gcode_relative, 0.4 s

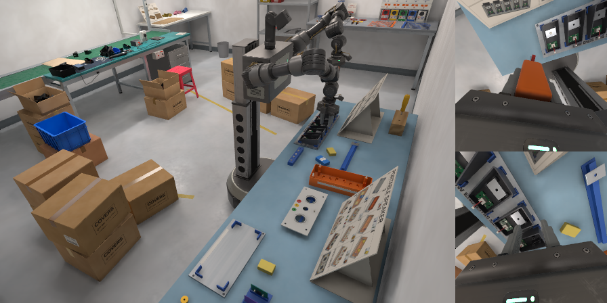R 462 -129 107, 1 0 -100, 94 -34 0, 40. L 389 236 245, 0 0 -100, -55 -83 0, 42. Base. Camera 765 -1593 931, -46 68 -57, 85 52 -6

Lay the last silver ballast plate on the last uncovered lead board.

T1 G91 G1 X82.1 Y-13.1 Z1.1 A0.0 B0.4 C-37.4 S39.8
T2 G91 G1 X0.0 Y0.0 Z0.0 A0.0 B0.0 C0.0 S31.8
